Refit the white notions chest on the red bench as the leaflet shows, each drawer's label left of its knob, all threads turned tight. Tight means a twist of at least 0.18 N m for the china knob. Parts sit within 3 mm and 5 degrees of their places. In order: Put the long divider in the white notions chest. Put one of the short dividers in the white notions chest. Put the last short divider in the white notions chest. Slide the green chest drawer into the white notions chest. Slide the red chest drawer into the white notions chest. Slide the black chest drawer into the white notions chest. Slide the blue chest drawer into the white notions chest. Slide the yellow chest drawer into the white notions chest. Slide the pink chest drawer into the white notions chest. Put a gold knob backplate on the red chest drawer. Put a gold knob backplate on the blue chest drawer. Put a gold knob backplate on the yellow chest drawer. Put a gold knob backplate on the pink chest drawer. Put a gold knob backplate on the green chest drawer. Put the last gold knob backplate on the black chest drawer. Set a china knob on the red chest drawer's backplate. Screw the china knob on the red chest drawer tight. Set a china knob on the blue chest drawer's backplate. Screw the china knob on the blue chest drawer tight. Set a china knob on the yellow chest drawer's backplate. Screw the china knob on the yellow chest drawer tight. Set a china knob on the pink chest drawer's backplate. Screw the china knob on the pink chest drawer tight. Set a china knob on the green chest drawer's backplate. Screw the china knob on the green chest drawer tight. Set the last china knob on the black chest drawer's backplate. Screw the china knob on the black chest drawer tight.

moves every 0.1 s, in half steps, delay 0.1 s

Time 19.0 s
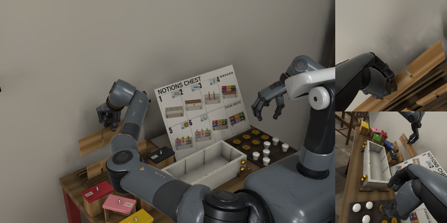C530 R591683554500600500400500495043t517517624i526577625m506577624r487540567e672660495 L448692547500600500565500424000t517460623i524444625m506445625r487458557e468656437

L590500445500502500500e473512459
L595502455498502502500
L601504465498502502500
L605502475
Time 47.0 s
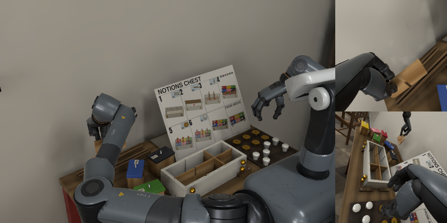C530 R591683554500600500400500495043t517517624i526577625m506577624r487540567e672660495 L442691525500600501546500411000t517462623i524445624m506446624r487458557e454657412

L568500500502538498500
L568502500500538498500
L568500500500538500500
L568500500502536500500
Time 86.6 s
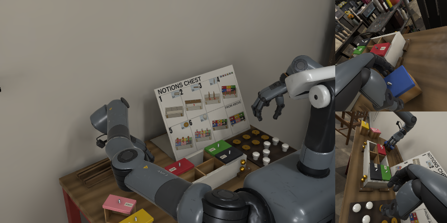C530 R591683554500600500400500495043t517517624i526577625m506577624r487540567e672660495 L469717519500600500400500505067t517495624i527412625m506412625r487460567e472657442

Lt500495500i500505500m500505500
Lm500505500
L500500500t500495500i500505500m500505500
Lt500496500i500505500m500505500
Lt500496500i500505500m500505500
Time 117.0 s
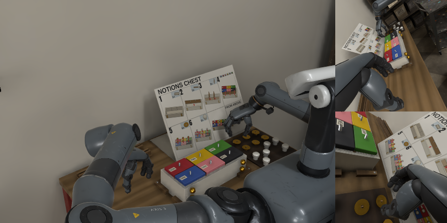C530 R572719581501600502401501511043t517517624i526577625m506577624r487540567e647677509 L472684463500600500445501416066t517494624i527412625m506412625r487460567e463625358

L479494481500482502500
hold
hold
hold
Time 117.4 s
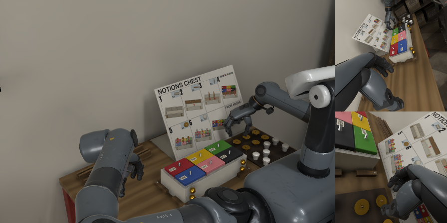C530 R572719581501600502401501511043t517517624i526577625m506577624r487540567e648677509 L468683459500600500455500410066t517494624i527412625m506412625r487460567e467625351

R500522500
R500544500
R500548500
R500542500 L500500500
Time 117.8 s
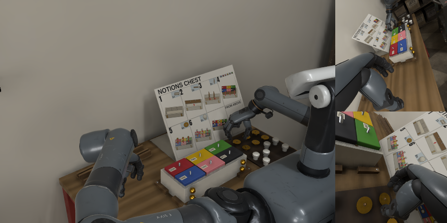C530 R572725581501600502401501511043t517517624i526577625m506577624r487540567e647678508 L468683459500600500455500411066t517494624i527412625m506412625r487460567e467625351

R502526500
hold
hold
R500502500
Rt500503500i500497500m500497500
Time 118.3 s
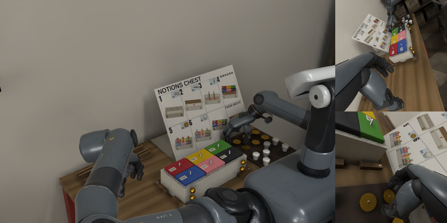C530 R573730582501600502401501511043t517517623i526577625m506577624r487540567e646681508 L468683459500600500455500411066t517494624i527412625m506412625r487460567e467625351

Rt500505500i500495500m500495500
Rm500495500
Rt500505500i500495500m500495500
Rt500504500i500495500m500495500
Rt500504500i500495500m500495500
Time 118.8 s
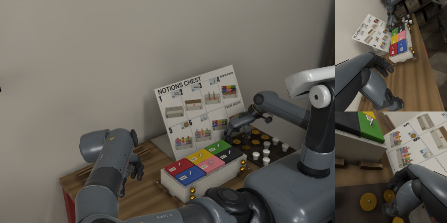C530 R573729581501600502401501511035t517520624i526571625m506571624r487540567e646680508 L468683459500600500455500411066t517494624i527412625m506412625r487460567e467625351

R498502500500500500500t500505500i500495500m500495500
Rt500505500i500495500m500495500
Rt500502500i500500499m500495500
Rt500504499i500499499m500499499r500500499
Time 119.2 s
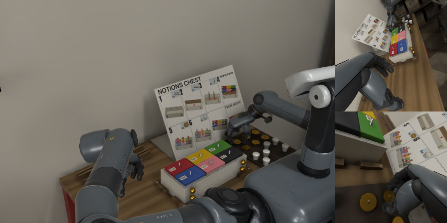C530 R573729582502600502401501511027t517522624i525566625m506565625r487540567e646680508 L468683459500600500455500411066t517494624i527412625m506412625r487460567e467625351

Rt501509498i500497499m500498498r500500497 L500500500
Rm500499499
R500502500r500500497
Rt500507499m500497500r500500497
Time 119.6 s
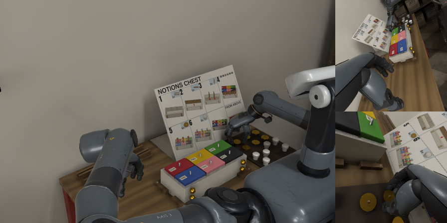C530 R573730582502600502401501511026t517523624i525566624m506565624r487540565e646680508 L468683459500600500455500411066t517494624i527412625m506412625r487460567e467625351

Ri500496499m500497499r500500497
Rr500500497
L500500502
R500498500r500501498
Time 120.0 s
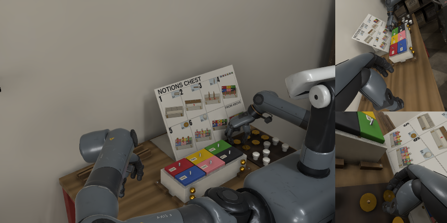C530 R573729581502600502401501511026t517523624i525566624m506565625r487540561e646680508 L468683459500600500455500411066t517494624i527412625m506412625r487460567e467625351

R500482500
R500460502
R500436500t501507499r500501499
R502420498
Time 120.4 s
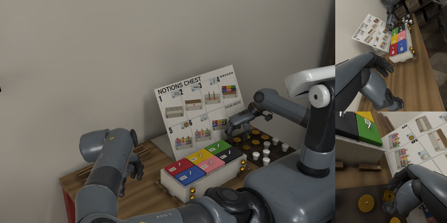C530 R572725582501600502401501511026t517523624i525566624m506565624r487541559e647679508 L468683459500600500455500411066t517494624i527412625m506412625r487460567e467625351

R502412500
R498412498
R479426479e504470508
R459444457
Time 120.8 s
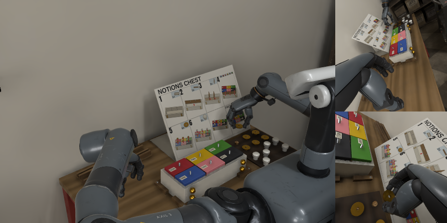C530 R572707581501600502401501511026t517524624i525566624m506565624r487542558e648673510 L468683459500600500455500411066t517494624i527412625m506412625r487460567e467625351

R442470440500502500500
R432488430
R426498424498502500500
R424500424 L500500500
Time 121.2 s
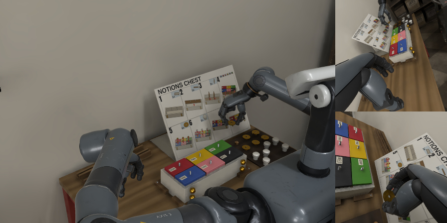C530 R560699570501600502401501512026t517524624i525566624m506565624r487542558e648671511 L468683459500600500455500411066t517494624i527412625m506412625r487460567e467625351

R426500426500502500500
R428500426500502502500
R426498424
R426498424500502502500
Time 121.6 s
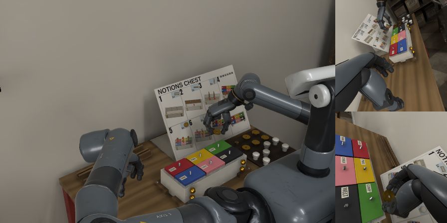C530 R543700553501600502401501514026t517524624i525566624m506565624r487542558e643674512 L468683459500600500455500411066t517494624i527412625m506412625r487460567e467625351

R426500426
R426498426500502500500
R428498426
R428500426500502502500
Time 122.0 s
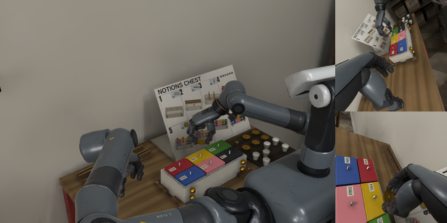C530 R526700537500600502401500516026t517524624i525566624m506565624r487542558e633678514 L468683459500600500455500411066t517494624i527412625m506412625r487460567e467625351

R430506428498502502500
R436516436
R457532459
R481540481
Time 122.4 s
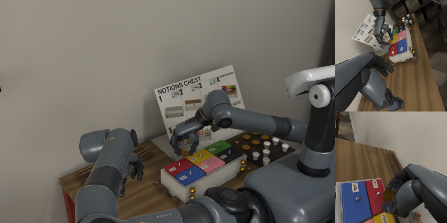C530 R510701522500600501401500517026t517524624i525566624m506565624r487542558e620681514 L468683459500600500455500411066t517494624i527412625m506412625r487460567e467625351

R496528494500502502500
hold
hold
hold
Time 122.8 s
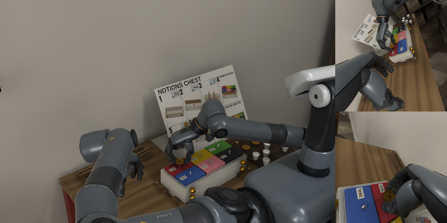C530 R508707519499600502402499517026t517524624i525566624m506565624r487542558e618684513 L468683459500600500455500411066t517494624i527412625m506412625r487460567e467625351

R498502502
R498504504500500498500
R500504502
R502504502
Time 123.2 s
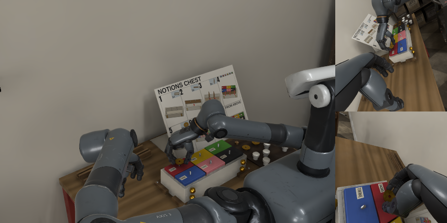C530 R508708520500600502402500517026t517524624i525566624m506565624r487542558e618684513 L468683459500600500455500411066t517494624i527412625m506412625r487460567e467625351

R500504500
R500506500
R500506500
R500506500
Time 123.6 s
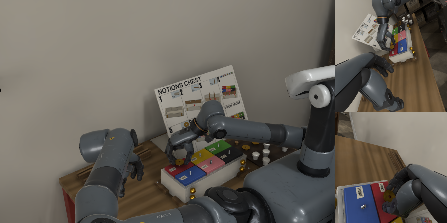C530 R508709520500600502402500517026t517524624i525566624m506565624r487542558e618684513 L468683459500600500455500411066t517494624i527412625m506412625r487460567e467625351

R500508500
R500508500
hold
hold
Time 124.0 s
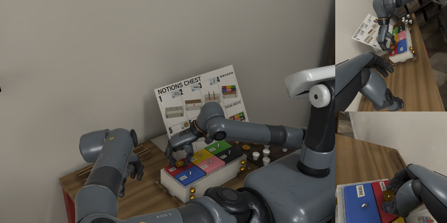C530 R508710520500600502402500517026t517524624i525566624m506565624r487542558e618685512 L468683459500600500455500411066t517494624i527412625m506412625r487460567e467625351

hold
Rt500504500i500498500m500499500
Rt501500500i500499500m500499500
Rt500499500i500501500m500501500
Rt500498500i500502500m500502500
Rt500498500i500503500m500503500
Rt500497500i500503500m500503500
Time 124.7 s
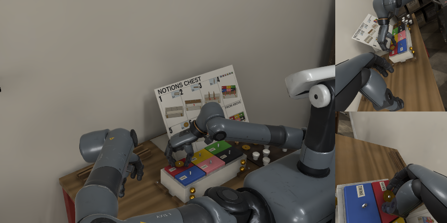C530 R508710520500600502402500517029t517522624i525567625m506566625r487542558e618685512 L468683459500600500455500411066t517494624i527412625m506412625r487460567e467625351

Rt500493500i501507500m500509500r500499503
Rt500495500i501507500r500499505
Rr500499506
Rt500500499r500499505
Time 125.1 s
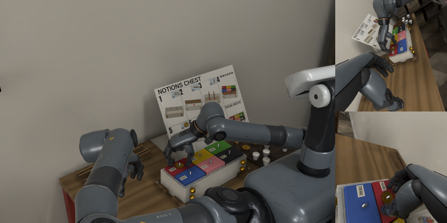C530 R508710520500600502402500517041t517516624i526574625m506574625r487541561e618685512 L468683459500600500455500411066t517494624i527412625m506412625r487460567e467625351

Rt500501500
Rt500501500
Rr500500501
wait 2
R502498500
R502484500
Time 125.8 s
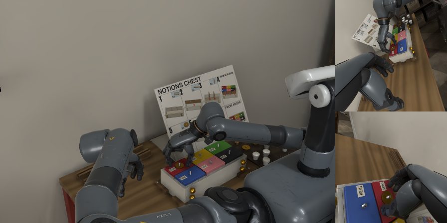C530 R508710520500600502402500517043t517517624i526576625m506576625r487540566e618685512 L468683459500600500455500411066t517494624i527412625m506412625r487460567e467625351

R502464500
R516454510
R541456531
R565470546500498500500
